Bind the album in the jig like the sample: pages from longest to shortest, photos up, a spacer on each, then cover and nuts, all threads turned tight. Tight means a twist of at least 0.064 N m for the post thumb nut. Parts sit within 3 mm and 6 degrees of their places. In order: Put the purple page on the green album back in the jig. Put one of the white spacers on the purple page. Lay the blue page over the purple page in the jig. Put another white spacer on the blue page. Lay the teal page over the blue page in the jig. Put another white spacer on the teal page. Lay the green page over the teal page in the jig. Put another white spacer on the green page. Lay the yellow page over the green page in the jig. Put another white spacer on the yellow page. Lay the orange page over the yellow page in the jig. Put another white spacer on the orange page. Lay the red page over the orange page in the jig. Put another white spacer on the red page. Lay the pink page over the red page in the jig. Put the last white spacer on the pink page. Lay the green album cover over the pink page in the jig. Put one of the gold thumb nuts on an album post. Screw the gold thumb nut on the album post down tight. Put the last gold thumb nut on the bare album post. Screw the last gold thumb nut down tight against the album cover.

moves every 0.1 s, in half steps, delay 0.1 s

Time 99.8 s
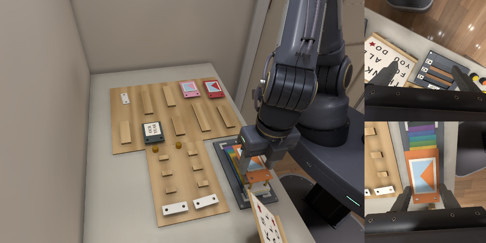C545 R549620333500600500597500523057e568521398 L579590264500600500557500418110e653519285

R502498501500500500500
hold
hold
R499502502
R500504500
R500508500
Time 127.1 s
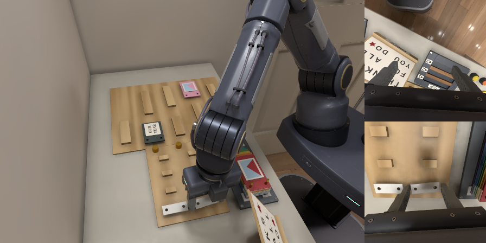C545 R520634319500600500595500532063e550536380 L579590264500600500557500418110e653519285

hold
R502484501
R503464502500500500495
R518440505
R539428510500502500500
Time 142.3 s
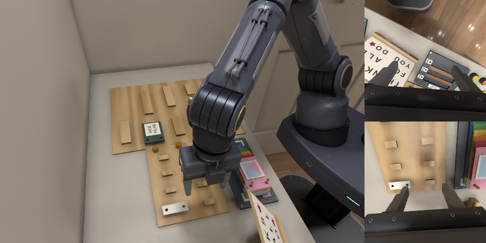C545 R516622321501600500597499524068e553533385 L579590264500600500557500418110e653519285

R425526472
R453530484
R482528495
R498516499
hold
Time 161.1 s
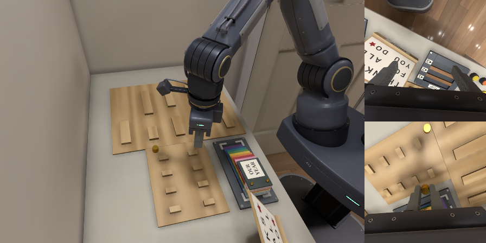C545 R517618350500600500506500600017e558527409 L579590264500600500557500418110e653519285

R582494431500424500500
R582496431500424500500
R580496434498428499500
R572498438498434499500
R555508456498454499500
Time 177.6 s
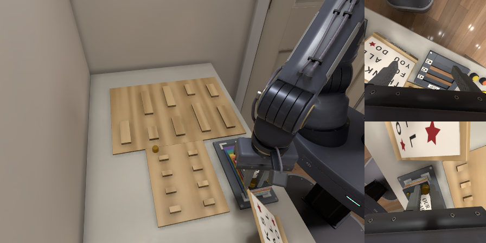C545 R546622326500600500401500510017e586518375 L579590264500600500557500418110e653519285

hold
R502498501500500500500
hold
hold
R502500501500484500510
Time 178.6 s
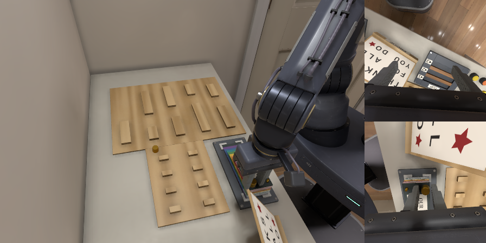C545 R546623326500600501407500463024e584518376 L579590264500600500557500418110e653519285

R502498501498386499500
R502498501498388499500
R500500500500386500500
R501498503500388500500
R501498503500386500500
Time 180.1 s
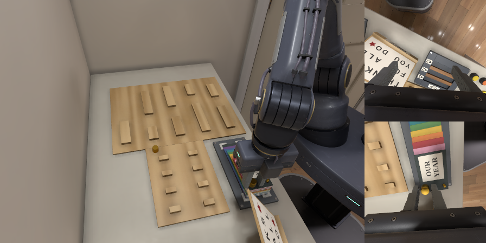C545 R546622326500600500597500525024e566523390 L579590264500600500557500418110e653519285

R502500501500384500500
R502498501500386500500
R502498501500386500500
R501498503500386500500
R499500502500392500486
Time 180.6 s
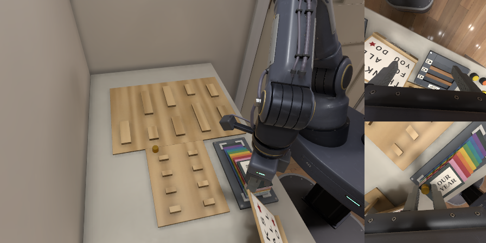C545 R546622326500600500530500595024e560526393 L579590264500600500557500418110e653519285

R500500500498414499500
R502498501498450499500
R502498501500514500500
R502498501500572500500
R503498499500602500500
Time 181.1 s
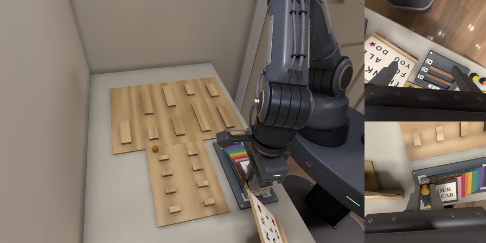C545 R545623326501600500494500600017e557528394 L579590264500600500557500418110e653519285

R502498501500606500500
R502498501502606501500
R502498501502606501500
R503498499500606500500
R503498499500608500500
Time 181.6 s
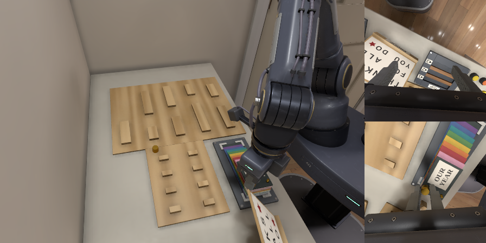C545 R545623326500600500577500564017e562525391 L579590264500600500557500418110e653519285

R503498499500608500500
R500498500500608500500
R500498500499608502500
R500498500499608502500
R503498499500610500500
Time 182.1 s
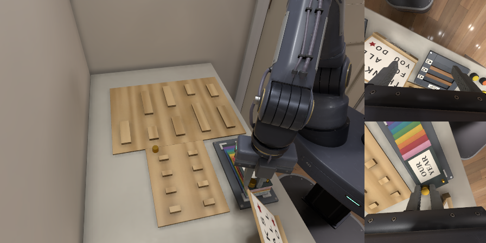C545 R546623326500600500597500475017e567522388 L579590264500600500557500418110e653519285

R502498501500608500500
R502498501500608500500
R502498501500608500500
R500498500500606500500
R502498501500608500500
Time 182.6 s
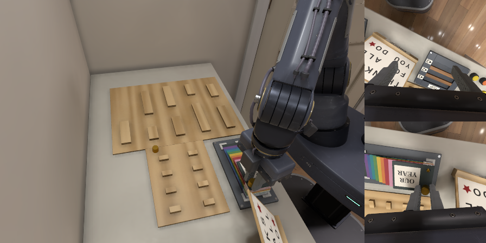C545 R546623326500600500535500406017e573520385 L579590264500600500557500418110e653519285

R502498501500606500500
R502498501502606501500
R502498501502606501500
R502498501500606500500
R502498501499592502500
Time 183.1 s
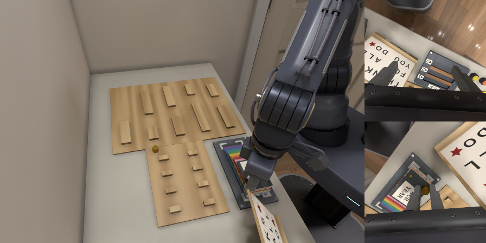C545 R546623326500600501445501416018e578519381 L579590264500600500557500418110e653519285

R502500501499580502500
R502500501500564500500
R501500503500556500500
R501500503500544500500
R501500503500534500500
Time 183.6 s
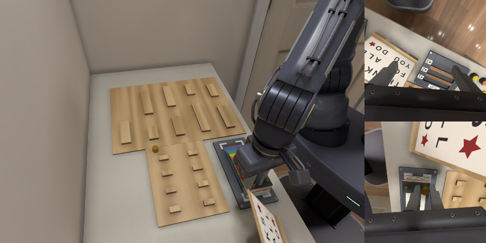C545 R546623325500600500407500464018e583518377 L579590264500600500557500418110e653519285

R502500501500520500500
hold
hold
R502498501500520500500
R502498501500540500500
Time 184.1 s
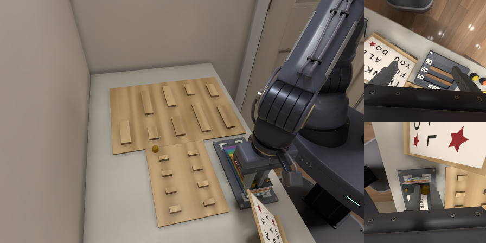C545 R546623325500600500403500476017e584518376 L579590264500600500557500418110e653519285

R502498501500546500500
R501500503500538500500
R501500503500532500500
R502498501500524500500
R502498501500514500500
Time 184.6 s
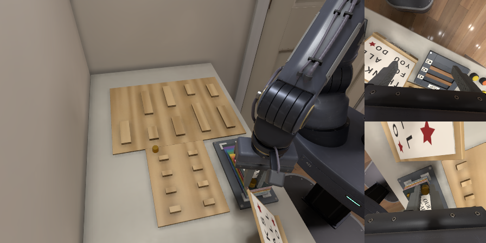C545 R546623326500600500401500510017e587518374 L579590264500600500557500418110e653519285

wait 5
R501500503
hold
hold
R502498504500512500500e496500502
R502498504500522500500
R501500503500524500500
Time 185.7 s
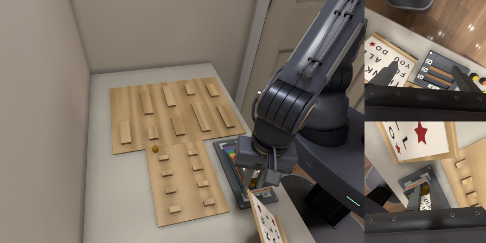C545 R546623326500600500401500516017e587518374 L579590264500600500557500418110e653519285

R501500503500520500500
R502498501500516500500
R502498501500514500500
hold
hold
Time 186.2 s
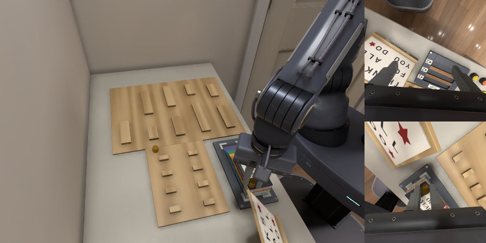C545 R546623326500600500405500533017e588518373 L579590264500600500557500418110e653519285

R502500501500502500510
hold
hold
hold
R501496503
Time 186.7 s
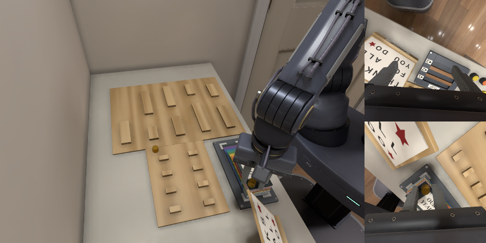C545 R546623326500600500406500534027e588518373 L579590264500600500557500418110e653519285

R497480505499496502500
R490468508499486502500
R469476520500450500500
R447494531500412500500
R433504541500394500500
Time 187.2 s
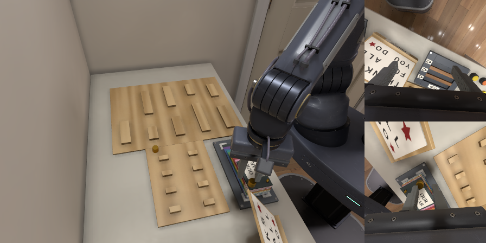C545 R541619328500600500401500511027e587517377 L579590264500600500557500418110e653519285

R433506541500390500500
R434506542500388500500
R433506541500388500500
R431506540500386500500
R433506541500386500500
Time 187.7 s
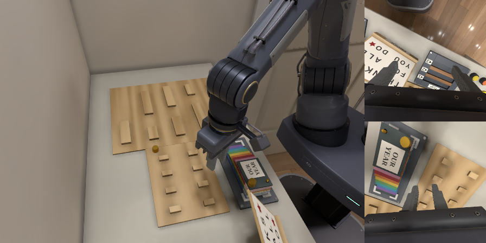C545 R524620338500600500435500424027e573520384 L579590264500600500557500418110e653519285

R434506542500388500500
R435506540500390500500
R434508539500388500500
R434506539500388500500
R434506539499390502500
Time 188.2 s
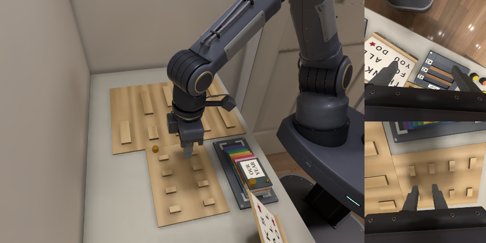C545 R506622349501600500529500404027e561526391 L579590264500600500557500418110e653519285

R434508539499388502500
R437510539500388500500
R439516535500394500500
R457528526500430500500
R477534516499468502500
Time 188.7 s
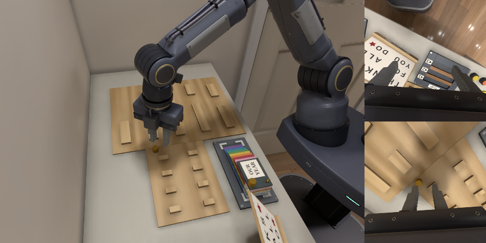C545 R489626358501600500594499467027e550534397 L579590264500600500557500418110e653519285

R493524507
hold
hold
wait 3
R501498498
hold
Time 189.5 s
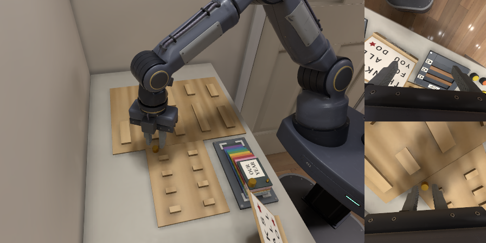C545 R487630359500600500596500474027e547536397 L579590264500600500557500418110e653519285

hold
R503498499
hold
R502498501500498500500
R500500500500480500500
R498506499502466501500
R498512499500472500500
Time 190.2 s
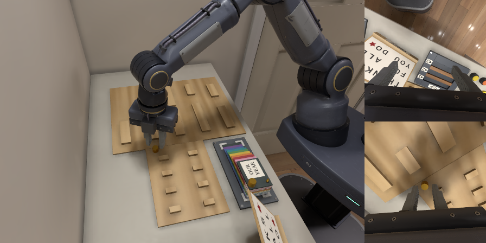C545 R487630359500600500598500478027e547537397 L579590264500600500557500418110e653519285

R500518500500488500500
R502518501
R504516501
R502510501
R502506501500500500485
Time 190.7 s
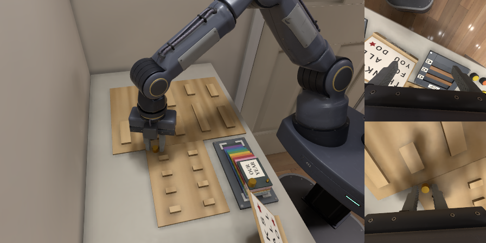C545 R487634359500600500600500491027e545539397 L579590264500600500557500418110e653519285

hold
hold
hold
hold
hold
hold
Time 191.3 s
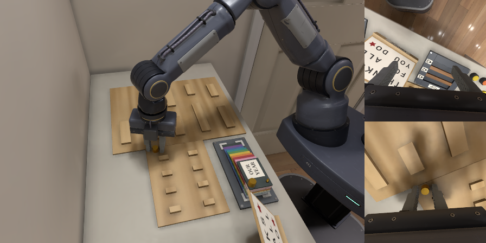C545 R487635359500600500600500491020e545539397 L579590264500600500557500418110e653519285

hold
R502496501
R502482501500500500493
R503464499500500500504
R508438496
R521424490500494500500
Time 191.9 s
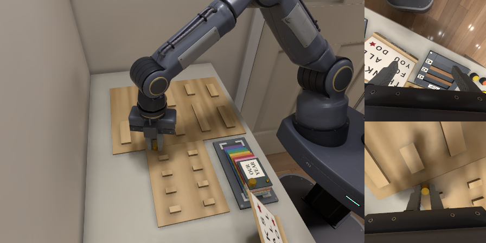C545 R487632359500600500600500491017e546538397 L579590264500600500557500418110e653519285

R545432480500464500500
R569450470500430500500
R587474463500406500500
R592488459500400500500
R592496459500400500500
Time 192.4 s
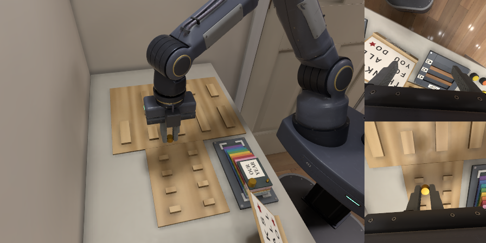C545 R500618353500600500595500533017e554530401 L579590264500600500557500418110e653519285

R595496459500396500500
R593496460500396500500
R592496459501398498500
R592496459501398498500
R592496459498398499500
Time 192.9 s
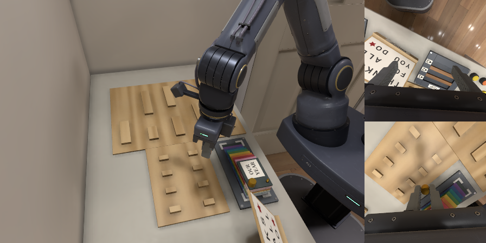C545 R523617342499600500532500595017e560526404 L579590264500600500557500418110e653519285

R593496460498398499500
R593496460500398500500
R591496461500400500500
R584498463500406500500
R562508475499434497500
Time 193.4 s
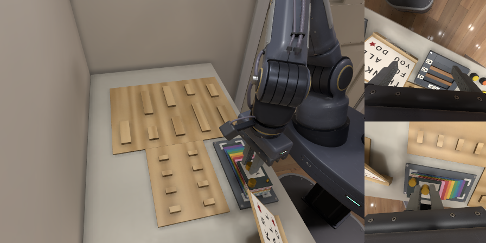C545 R546617332499600500445500583017e561525402 L579590264500600500557500418110e653519285

R536518486499466497500
R513514495498488499500
R506506499
hold
hold
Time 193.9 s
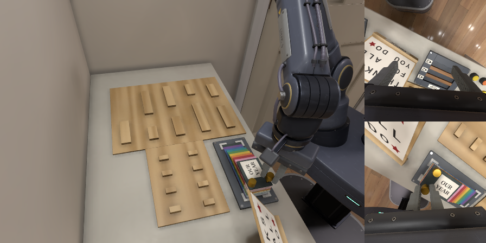C545 R555619328500600500421500561017e559527399 L579590264500600500557500418110e653519285

hold
hold
hold
R501500503
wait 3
R500500500
R500504500
R500506500
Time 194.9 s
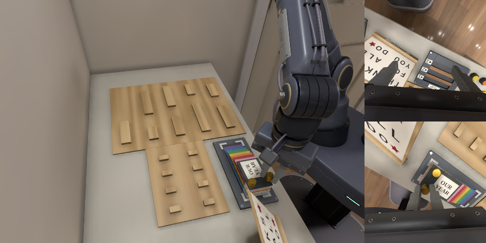C545 R555620328500600500421500561017e559527399 L579590264500600500557500418110e653519285

R501506503
R501506503
R502506501
R502506501
hold
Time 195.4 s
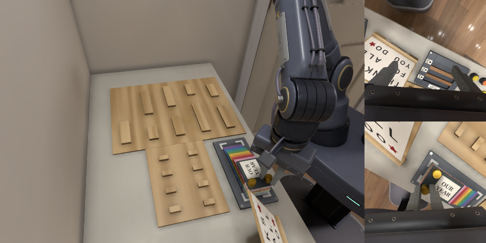C545 R555622328500600500421500562017e558527398 L579590264500600500557500418110e653519285

hold
R502500501500516500500
R502500501500536500500
R502500501500566500500
R502500501500594500500
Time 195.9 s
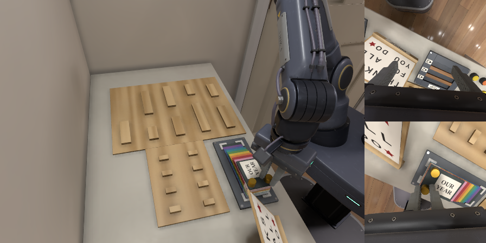C545 R555622328500600500432500574017e559527398 L579590264500600500557500418110e653519285

R502500501500610500500
R502500501500612500500
R502500501500614500500
R502500501500610500500
R502500501500612500500
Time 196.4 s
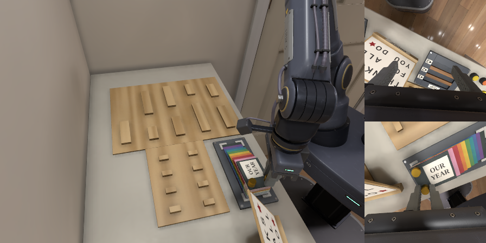C545 R555622328500600500522500598017e564524395 L579590264500600500557500418110e653519285

R502500501500612500500
R500500500500612500500
R500500500500614500500
R500500500500614500500
R502500501500614500500
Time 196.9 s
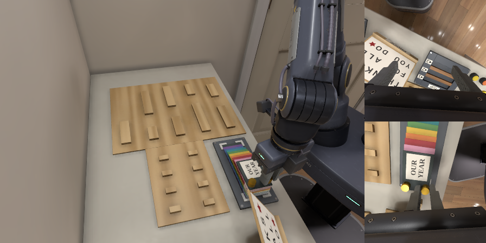C545 R555622328500600500594500535017e569521393 L579590264500600500557500418110e653519285

R501500503500612500500
R501500503500610500500
R501500503500612500500
R502500501500612500500
R502500501500614500500
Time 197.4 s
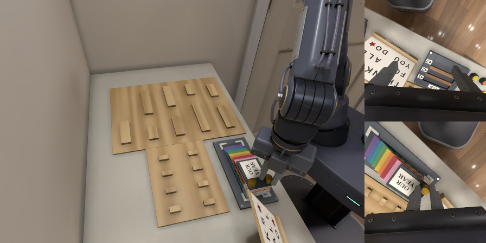C545 R555622328500600500580500440017e574519390 L579590264500600500557500418110e653519285

R500500500500612500500
R499500502500612500500
R501500503500612500500
R501500503499612502500
R501500503499612502500
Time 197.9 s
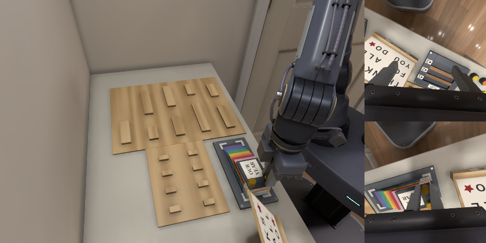C545 R555622328500600500494500400017e579518387 L579590264500600500557500418110e653519285

R501500503500612500500
R500500500500610500500
R500500500500612500500
R500500500500612500500
R502500501500614500500
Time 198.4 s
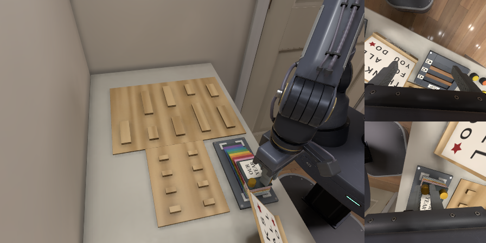C545 R555622328500600500413500450017e585516383 L579590264500600500557500418110e653519285

R502500501500604500510
R501500503502554501507
R501500503502494501500
R501500503500438500500
R500498500498406499500
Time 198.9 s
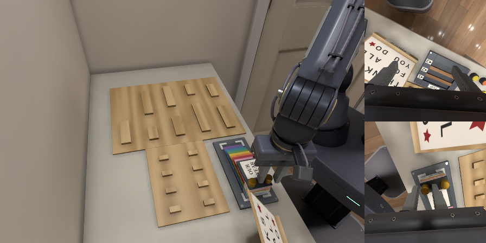C545 R555622328500600501400500493027e589516380 L579590264500600500557500418110e653519285

R502498501498392499500
R502498501500390500500
R502498501500390500500
R502498501500390500500
R501500503500392500500
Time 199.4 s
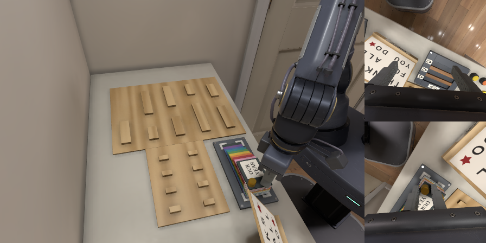C545 R555622328500600500448500415024e583517384 L579590264500600500557500418110e653519285

R501500503500390500500
R502500501500390500500
R502498501500390500500
R502498501500390500500
R502498501498390499500
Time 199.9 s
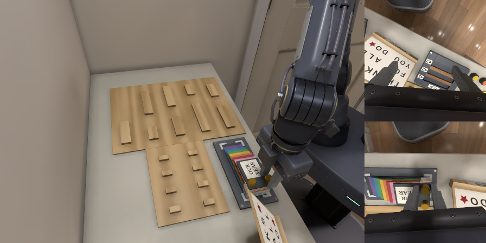C545 R555622328500600500541501409024e577518388 L579590264500600500557500418110e653519285

R502500501500390500500
R501500503500390500500
R502500501500390500500
R502498501500390500500
R502498501500390500500
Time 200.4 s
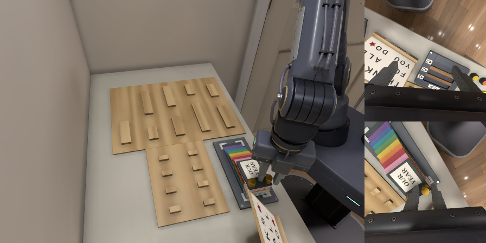C545 R555622328500600500599500483024e572520391 L579590264500600500557500418110e653519285

R500500500500392500500
R500500500500390500500
R501500503500388500500
R501498503500390500500
R502498501500388500500
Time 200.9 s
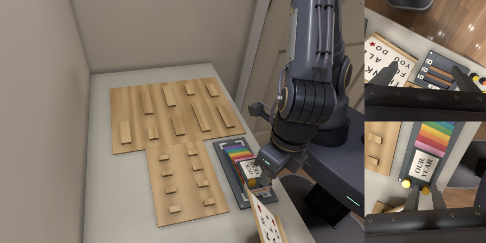C545 R555622328500600500570500572024e567522393 L579590264500600500557500418110e653519285

R502498501500390500500
R502500501500396500488
R502500501500416500500
R502498501500446500500
R502498501500474500500
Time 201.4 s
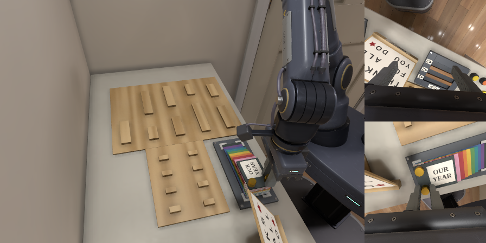C545 R555622328500600500491500600017e562524396 L579590264500600500557500418110e653519285

hold
R502498501500500500493
R502498501500500500504
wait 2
R502498501500546500500
R502498501500592500500
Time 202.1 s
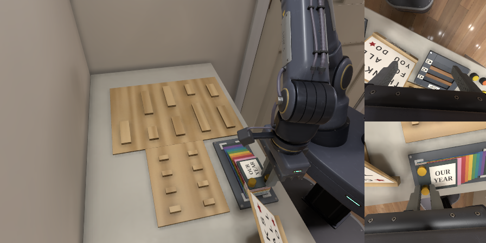C545 R555622328500600500484500599017e562525396 L579590264500600500557500418110e653519285

R502498501499618502500
R502498501499618502500
R502498501500618500500
R502498501500618500500
R500498500500618500500
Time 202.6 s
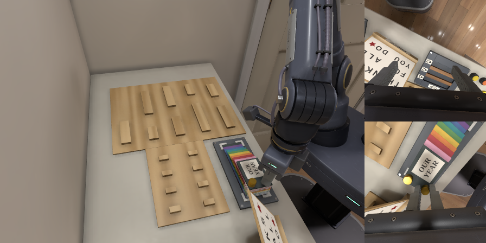C545 R555622328500600500569500573017e566522394 L579590264500600500557500418110e653519285

R502498501500616500500
R502498501500616500500
R502498501499616502500
R502498501499616502500
R499498502500618500500
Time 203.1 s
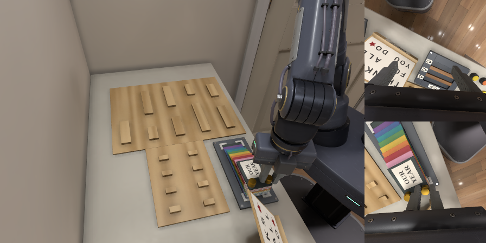C545 R555622328500600500598500478017e572520391 L579590264500600500557500418110e653519285

R499498502500616500500
R501498503500618500500
R502500501500616500500
R502500501500616500500
R500498500500616500500
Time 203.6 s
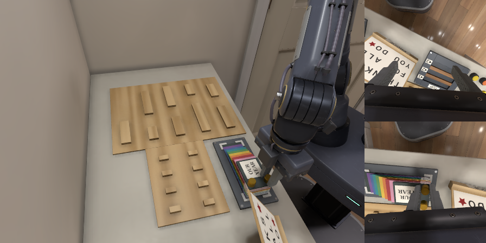C545 R555622328500600500530500405017e577518388 L579590264500600500557500418110e653519285

R500498500500616500500
R501498503500616500500
R501500503501618503500
R501500503501618503500
R501498503500616500500
